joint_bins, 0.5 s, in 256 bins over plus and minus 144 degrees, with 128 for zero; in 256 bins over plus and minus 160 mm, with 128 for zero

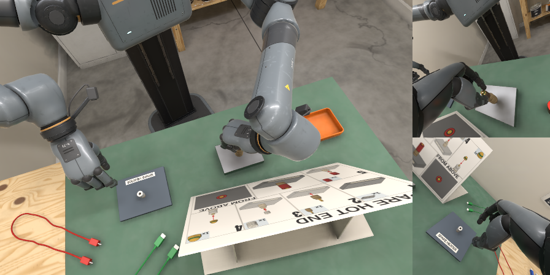R joints 8 119 -10 123 -97 42 -131, 482 -301 148, 5 -1 -100, 100 -8 5, 20, tips 17 21 124, 26 71 125, 6 44 75, -13 40 67. L joints 76 24 -55 58 111 -108 -99, 562 21 86, -6 -2 -100, 89 45 -6, 4, tips 17 -32 124, 25 -61 125, 6 -44 74, -13 -40 67. Torso joints 623. Base. Camera 782 -133 653, -45 14 -88, 50 86 -11

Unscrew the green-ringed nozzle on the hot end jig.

128 128 128 128 128 128 128 52 128 128 128 128 128 128 128 128 128 128 128 128 128 130 127 130 129 131 131 0 129 117 124 128 137 124 128 129 126 128 128 126 128 128 128 128
